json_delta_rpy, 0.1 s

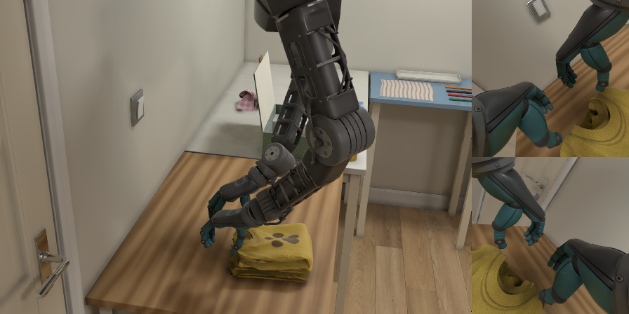R 140 -38 90, 19 6 -98, 94 28 20, 50, tips 15 15 125, 21 79 125, 4 79 125, -13 80 122. L 147 69 88, 18 -8 -98, -91 36 -20, 49, tips 15 -15 124, 21 -79 125, 4 -79 125, -13 -79 122. Base. Camera 74 1349 965, 3 -90 -44, -100 -4 2

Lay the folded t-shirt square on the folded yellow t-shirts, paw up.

{"right": {"position": {"x": 2.6, "y": -0.9, "z": 1.4}, "rotation": {"roll": -0.1, "pitch": 0.2, "yaw": 0.2}}, "left": {"position": {"x": 2.8, "y": -0.2, "z": 1.5}, "rotation": {"roll": -0.1, "pitch": 0.2, "yaw": 0.0}}}
